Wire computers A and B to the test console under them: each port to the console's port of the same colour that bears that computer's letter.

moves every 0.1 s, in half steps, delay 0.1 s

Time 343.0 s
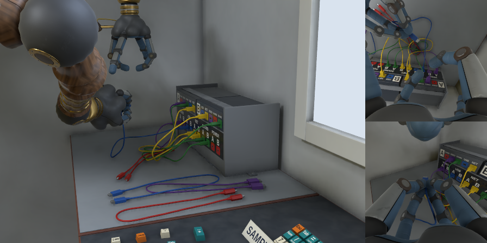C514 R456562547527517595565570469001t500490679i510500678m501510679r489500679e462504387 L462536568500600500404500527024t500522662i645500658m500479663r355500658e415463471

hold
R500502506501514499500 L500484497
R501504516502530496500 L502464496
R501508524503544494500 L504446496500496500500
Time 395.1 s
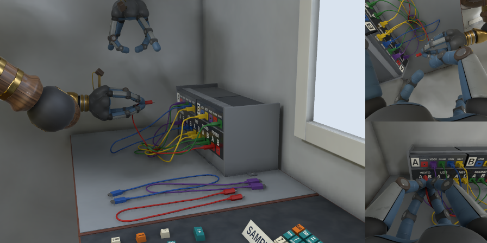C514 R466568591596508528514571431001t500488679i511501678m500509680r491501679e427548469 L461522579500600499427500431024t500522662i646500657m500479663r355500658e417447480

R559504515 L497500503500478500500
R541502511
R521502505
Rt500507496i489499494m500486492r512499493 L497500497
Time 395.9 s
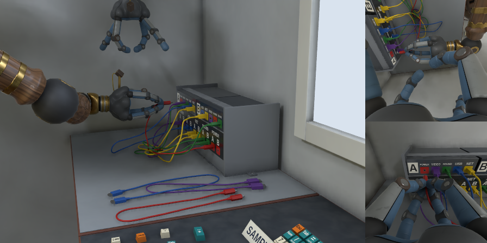C514 R480570595596508528514571431001t500488679i511501678m500509680r491501679e428544471 L461522581500600500442500419024t500522662i646500657m500479663r355500658e418449482

R531496509
R527498505498500504500
R520500503
R511498500
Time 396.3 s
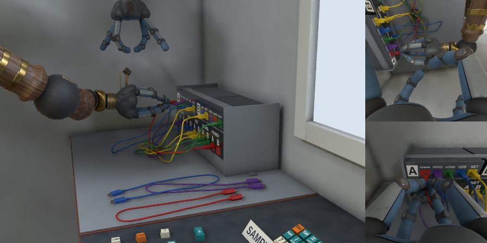C514 R486570597595512528512570429001t500488679i511501678m500509680r491501679e429542473 L461522581500600500442500419024t500522662i646500657m500479663r355500658e418449482

R507498499
R508498500
R511500500
R513500499t500508496i488499494m500484491r513499493
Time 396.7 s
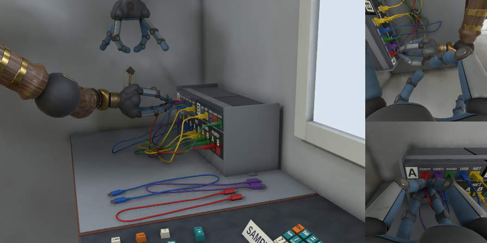C514 R488570598595512528511570429001t500488679i511501678m500509680r491501679e429541474 L461522581500600500442500419024t500522662i646500657m500479663r355500658e418449482

Rt500509495i486499492m500483490r515499491
Rt500510494i485499491m500481488r516499490
R509500497m500481489
hold
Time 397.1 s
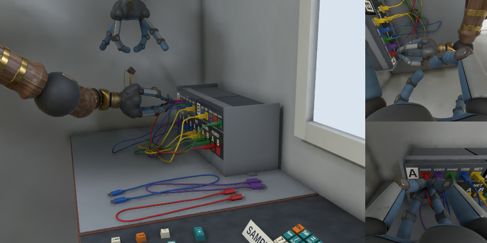C514 R489570599595512528512570429001t500488678i511501678m500508680r491501679e429541474 L461522581500600500442500419024t500522662i646500657m500479663r355500658e418449482

hold
R513496499498504504500t500512493i482499489m500478486r519499488
R516494499500506506500t500518489i474499482m500469479r528500481
R517500495501500499500t500519488i472499481m500468477r529500479
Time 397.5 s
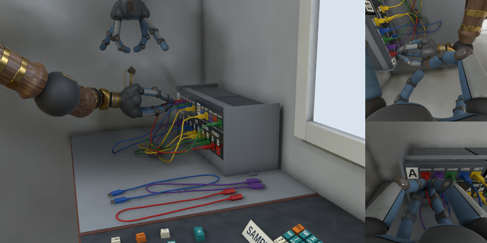C514 R489569599595514527510570429001t500488678i510501678m500508680r491500679e429540475 L461522581500600500442500419024t500522662i646500657m500479663r355500658e418449482

R519508490503492492500
R520504492
R521500496499502501500r529499479
R517496500
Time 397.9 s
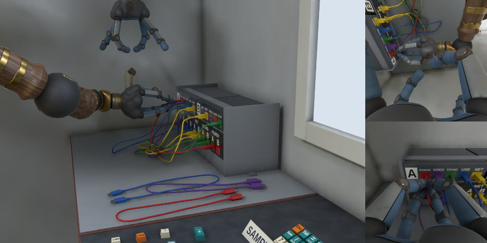C514 R490570598595511530513570430000t500488678i510501678m500508680r492501679e430541473 L461522581500600500442500419024t500522662i646500657m500479663r355500658e418449482

hold
hold
hold
R520498498
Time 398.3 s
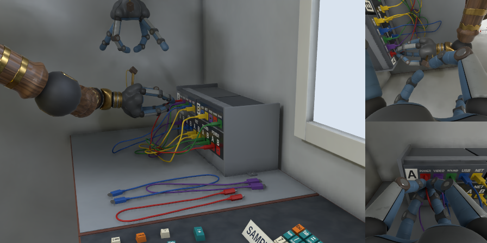C514 R490569599595513528512570429000t500488678i510501678m500508680r492501679e430540474 L460522581500600500442500419024t500522662i646500657m500479663r355500658e418449482

R524498499
R530498499 L500502497
R534498501
hold
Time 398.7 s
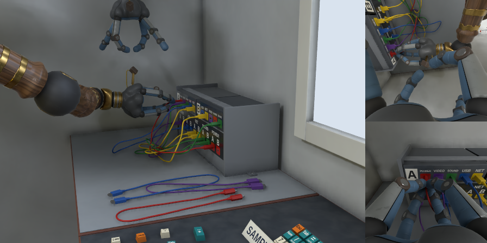C514 R491570599595513528512570429000t500488678i510501678m500508680r492501679e430540474 L460522581500600500442500419024t500522662i646500657m500479663r355500658e418449482

hold
hold
R524498496
R516498493
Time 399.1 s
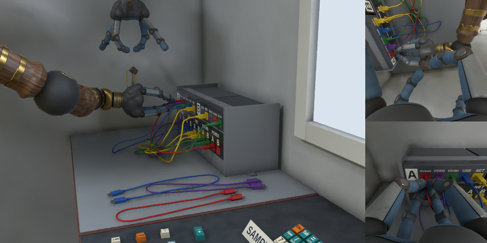C514 R491570599595513528512570429000t500488678i510501678m500508680r492501679e429540474 L460522581500600500442500419024t500522662i646500657m500479663r355500658e418449482

R509498492
R504498490
R502496490t500512492i481499487m500479484r519499486
Rt500500497i498499496m500499494r501499495
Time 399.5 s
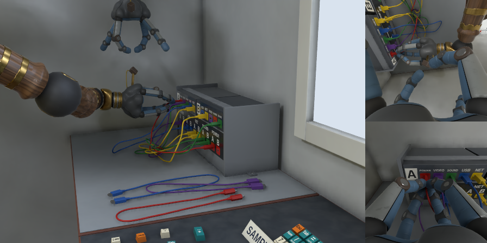C514 R490570599595513528512570429000t500488678i510501678m500508680r492501679e430541473 L461522581500600500442500419024t500522662i646500657m500479663r355500658e418449482

R502498493t500491500i511499500m500513498r488499499
R499498493t500489502i513499502m500515500r486499501
R494498494t500490502i513499503m500516502r486499502
R492500494t500496501i506500502m500512502r493500502
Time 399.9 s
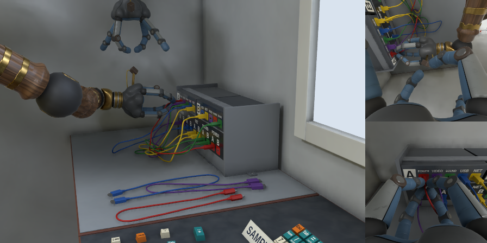C514 R491569598595513528511570429016t500480678i517500677m500516677r483500677e430541473 L461522581500600500442500419024t500522662i646500657m500479663r355500658e418449481

R480502491t500500501i501500500m500508501r499500501
R465500487t500501500
R448498480m500502501
R434498475m500500501
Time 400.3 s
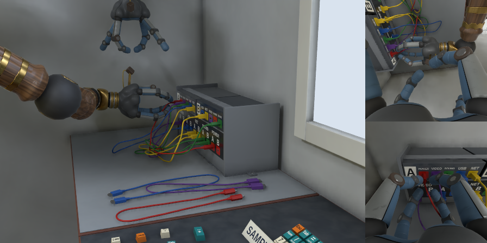C514 R487569597595513528511570429031t500477679i523500679m500528679r477500679e430542472 L461522581500600500442500419024t500522662i646500657m500479663r355500658e418449482

R417494469m500498501
R405490458501500499500t500497500i503500500m499501500r496500500
R411490439500492500500t500491500i509500500m500505499r491500500
R425490419500482500500t500486500i514500500m500510499r486500500e520526434
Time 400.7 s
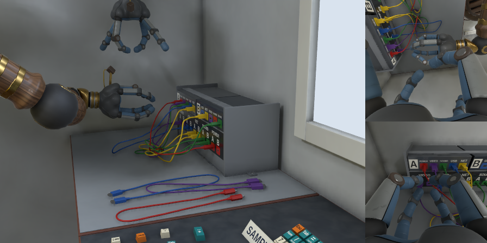C514 R469568590595513529512570430031t500477679i523500679m500527680r477500679e428548467 L461522581500600500442500419024t500522662i646500657m500479663r355500658e418449482

R450492410500478500500e540508417 L495504489
R469494410499476499500e543498412 L490510481
R481496413499474499500e540496406 L486514477
R481498413500474500500 L478520468
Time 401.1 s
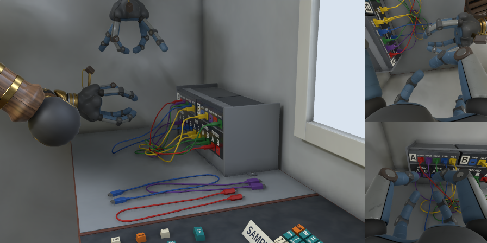C514 R456566573589514544523570432054t500463679i536500679m500536679r464500679e437552445 L460523579500600500442500419024t500522662i646500657m500479663r355500658e417449480

R479496409500474500500 L471526458
R478494408499472501500 L467532448e491508479
R478494402497470500500 L459540437e484510469
R478496396497468500500 L451546428e477516458
